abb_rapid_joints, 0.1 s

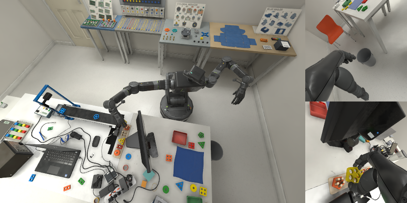R joints -14 101 57 51 115 -93 -53, 467 -641 183, 0 0 -100, 87 49 0, 44, tips 15 17 124, 23 76 125, 6 77 126, -10 43 56, -22 42 51. L joints 105 139 -75 127 123 -68 -39, 247 471 74, 1 0 -100, -91 42 0, 96, tips 15 12 123, 21 -106 124, 4 -106 125, -13 -107 122, -28 -104 102. Torso joints 87. Base. Camera 800 -370 1163, -47 0 -88, 6 100 -3
T_ROB_R: MoveAbsJ [-14.3,101.3,56.9,51.4,114.9,-92.9,-53.4], vmax, fine, tool0;
T_ROB_R: g_MoveTo 44.3;
T_ROB_R: Set_thumb [14.8,17.5,124.3];
T_ROB_R: Set_index [23.4,76.5,125.5];
T_ROB_R: Set_middle [5.7,77.1,125.5];
T_ROB_R: Set_ring [-9.8,43.2,55.7];
T_ROB_R: Set_little [-21.7,41.6,50.9];
T_ROB_L: MoveAbsJ [105.1,139.5,-74.5,126.8,122.9,-68.2,-39.4], vmax, fine, tool0;
T_ROB_L: g_MoveTo 96.0;
T_ROB_L: Set_thumb [15.0,12.0,123.1];
T_ROB_L: Set_index [21.1,-105.7,124.2];
T_ROB_L: Set_middle [4.0,-106.2,125.3];
T_ROB_L: Set_ring [-12.5,-106.9,121.5];
T_ROB_L: Set_little [-28.1,-104.4,102.2];
Set_torso [87.1];
Set_base [0.0,0.0,0.0];

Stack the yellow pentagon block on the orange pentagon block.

T_ROB_R: MoveAbsJ [-17.0,96.7,54.7,55.2,115.5,-87.7,-55.6], vmax, fine, tool0;
T_ROB_R: g_MoveTo 29.6;
T_ROB_R: Set_thumb [15.3,33.3,122.1];
T_ROB_R: Set_index [22.0,68.1,124.3];
T_ROB_R: Set_middle [6.0,68.4,123.5];
T_ROB_R: Set_ring [-9.9,43.5,55.5];
T_ROB_R: Set_little [-21.0,40.8,51.7];
Set_base [-0.1,-0.1,0.0];
